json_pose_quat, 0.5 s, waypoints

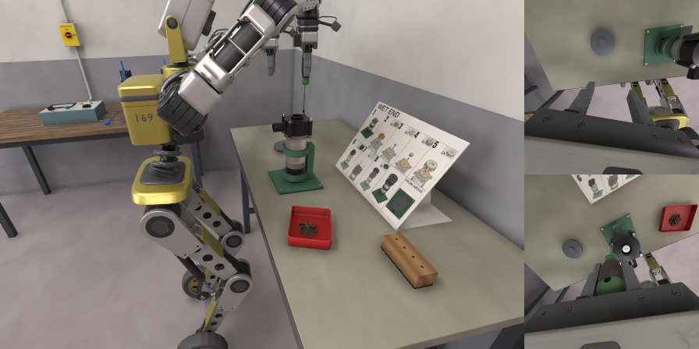R 430 81 397, 0 0 -100, -18 -98 0, 32. L 359 301 367, 0 0 -100, -31 -95 0, 58. Base. Camera 118 -868 565, 14 86 -49, 98 -17 -2
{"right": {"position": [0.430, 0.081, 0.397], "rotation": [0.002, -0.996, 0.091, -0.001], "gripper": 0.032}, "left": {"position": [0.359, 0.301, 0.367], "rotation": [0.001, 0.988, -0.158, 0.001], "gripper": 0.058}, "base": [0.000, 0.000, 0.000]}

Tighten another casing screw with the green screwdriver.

{"right": {"position": [0.430, 0.082, 0.395], "rotation": [-0.002, -0.821, 0.571, 0.001], "gripper": 0.023}, "left": {"position": [0.360, 0.301, 0.367]}}
